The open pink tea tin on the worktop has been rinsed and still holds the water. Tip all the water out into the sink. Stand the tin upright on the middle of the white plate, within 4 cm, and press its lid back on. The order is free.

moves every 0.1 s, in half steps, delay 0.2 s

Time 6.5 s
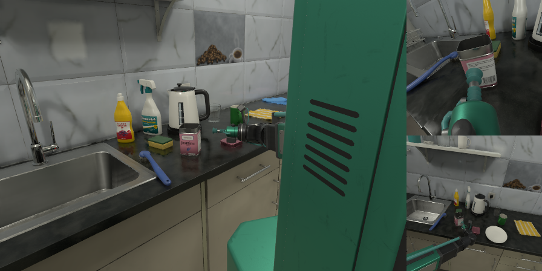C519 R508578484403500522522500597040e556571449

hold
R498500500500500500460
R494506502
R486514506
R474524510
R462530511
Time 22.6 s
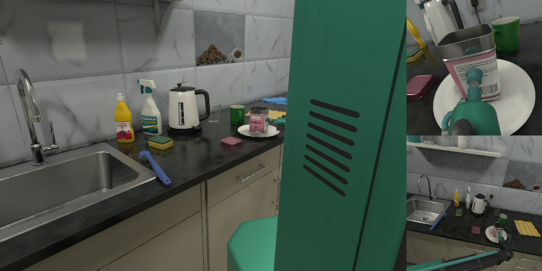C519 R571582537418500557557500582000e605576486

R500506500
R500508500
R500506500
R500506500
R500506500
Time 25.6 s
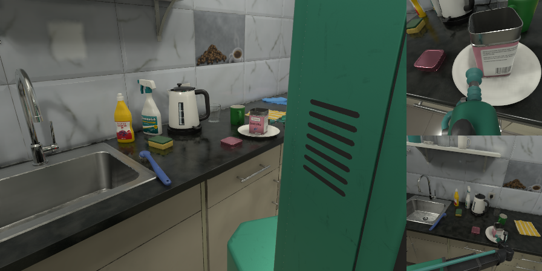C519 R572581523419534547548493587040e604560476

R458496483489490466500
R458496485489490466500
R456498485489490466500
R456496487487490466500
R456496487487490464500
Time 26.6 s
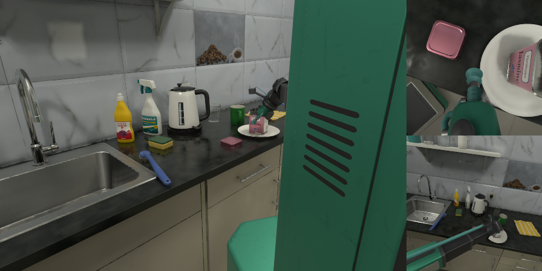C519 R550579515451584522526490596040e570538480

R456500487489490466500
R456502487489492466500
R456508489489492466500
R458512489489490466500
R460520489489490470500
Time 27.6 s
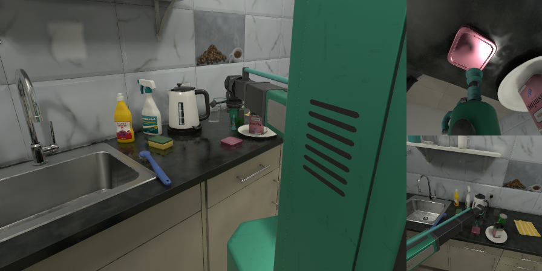C519 R529585510500600500508500600040e533538486

hold
hold
hold
R500508500500500500460
R500516500
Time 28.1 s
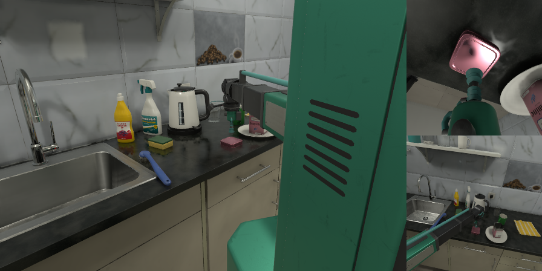C519 R528587510500600500508500600040e533539485

R500528500
R500534500
R500532500
R500526500
R500520500
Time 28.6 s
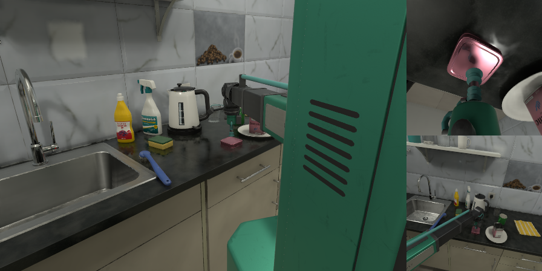C519 R528593510500600500508500600000e533544485

R500514500
R500508500
hold
R500502500
hold
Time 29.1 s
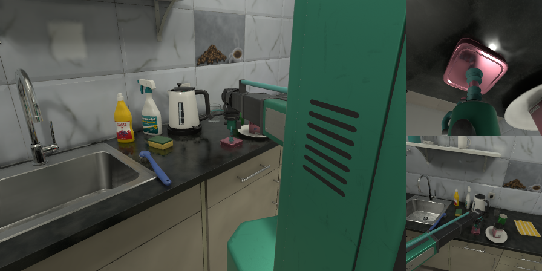C519 R528597510500600500508500600000e533547485

R500500500
R500492500
R500480500
R504458504
R510438508500498500500
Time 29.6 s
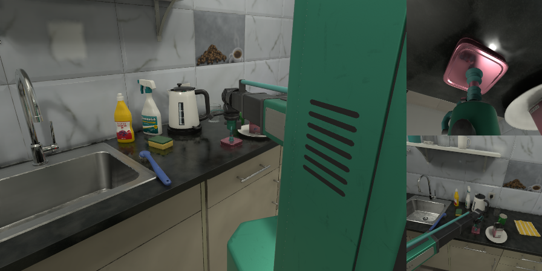C519 R528596510500600500508500600000e533546485

R522422518500494500500
R534414529500490500500
R541412539500488500500
R545416543498488500500
R551422549498488500500
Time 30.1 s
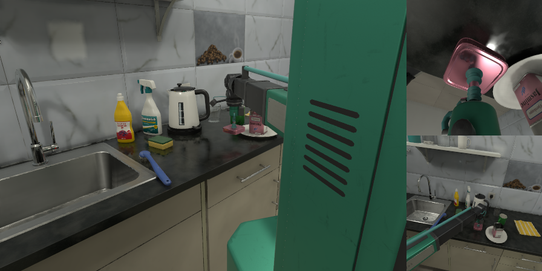C519 R533578514500600500503500600000e538529490

R559430553500488500500
R567446561500488500500
R571462563500488500500
R573482567500488500500
R569496563500490500500
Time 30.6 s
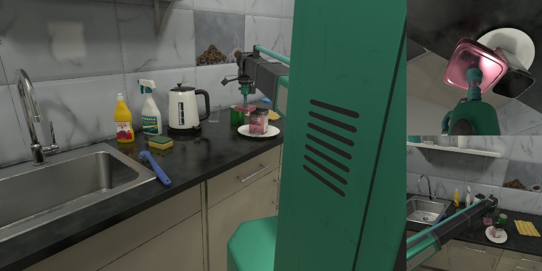C519 R548560528500600500493500600000e552515505

R559512553
R543522539
R526524524
R514522512
R506512504
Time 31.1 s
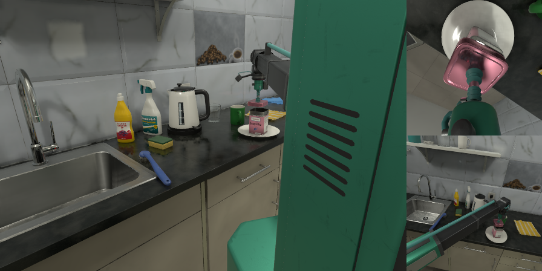C519 R563562541500600500487500599000e563517517

hold
R500500500
hold
hold
R500506500500498500500
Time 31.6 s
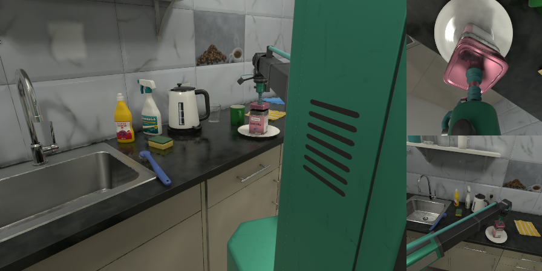C519 R564564542500600500487500599000e564518517

R500514500
R500520500
R500520500
R500520500
R500518500
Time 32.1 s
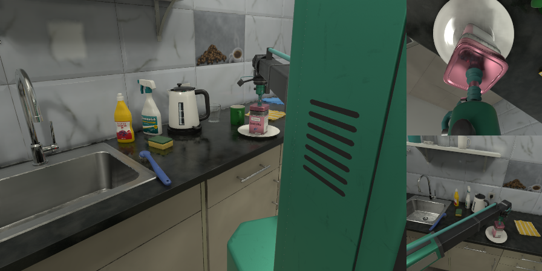C519 R564567542500600500486500599000e564521517

R500512500
hold
hold
hold
R500502500500500500530
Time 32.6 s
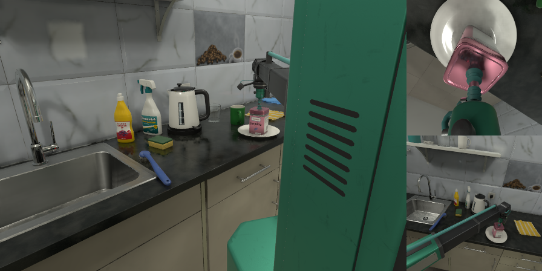C519 R564570542500600500486500599000e564524517

R500506500
R500510502
R500512502
R500514500
R500514500
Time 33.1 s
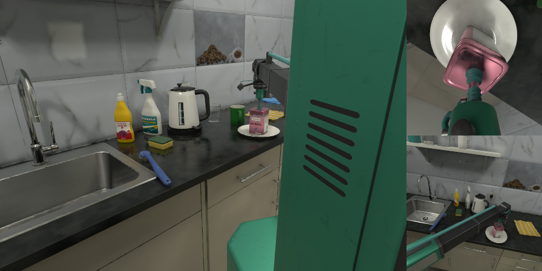C519 R564571542500600500486500599040e564525517

R500516500
R500516500
R500520500
R500524502
R500530502
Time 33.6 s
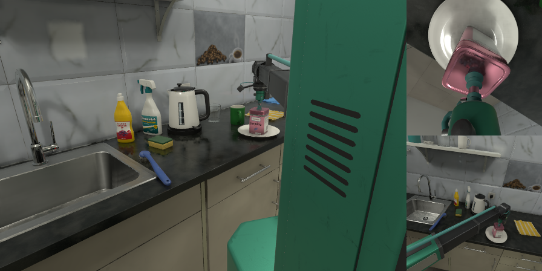C519 R564572542500600500486500599040e564526517

R500534502
R500536500
R500540500
R500546500
R500506504
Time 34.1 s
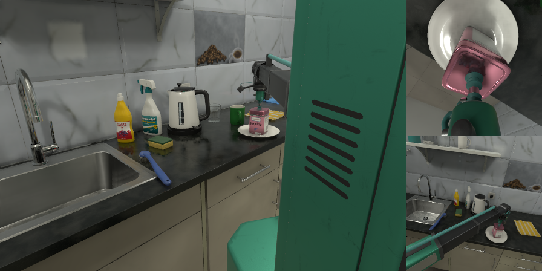C519 R564573542500600500486500599040e564527517

hold
R500508502
R500506496
hold
hold
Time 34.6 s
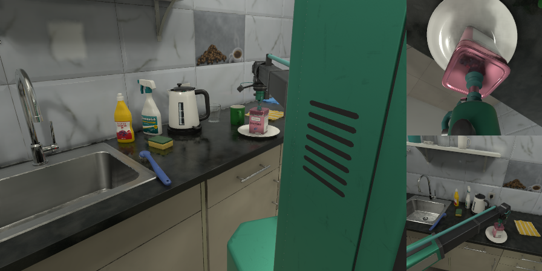C519 R564572542500600500486500599040e564526517

R500484500
R500458500
R500434500
R500422498
R500426500
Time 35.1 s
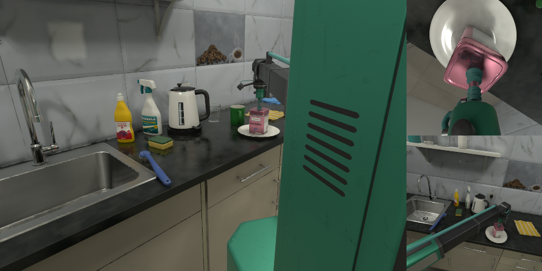C519 R564567542500600500486500599040e564519517

R500440500
R500458500
R500476500
R500490500
hold
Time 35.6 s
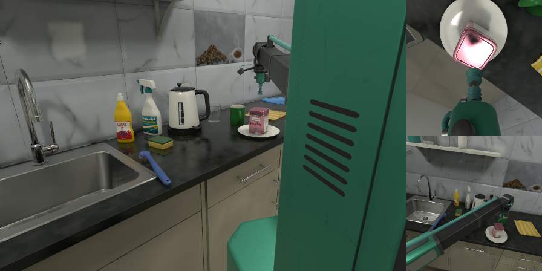C519 R564552542500600500486500599040e564507517

hold
hold
hold
hold
hold
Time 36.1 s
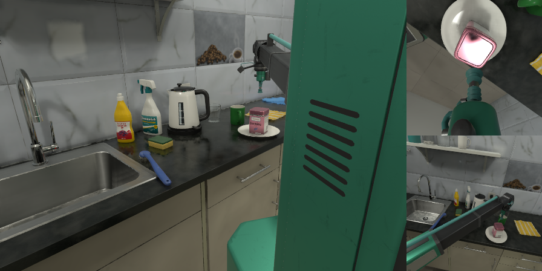C519 R564551542500600500486500599040e564507517

hold
hold
hold
hold
hold
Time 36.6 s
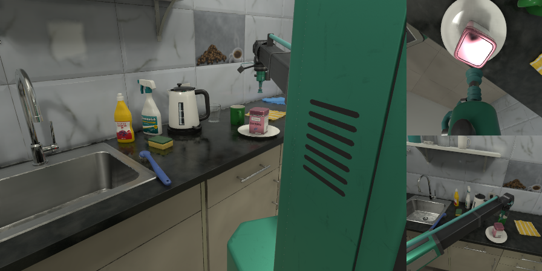C519 R564551542500600500486500599040e564507517

hold
hold
hold
hold
hold
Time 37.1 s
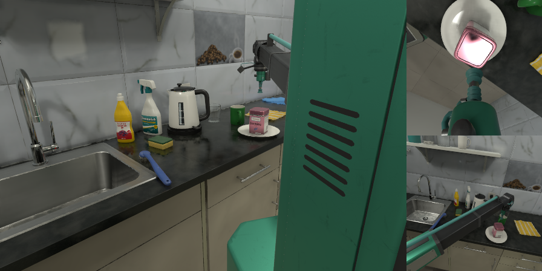C519 R564551542500600500486500599040e564507517

done
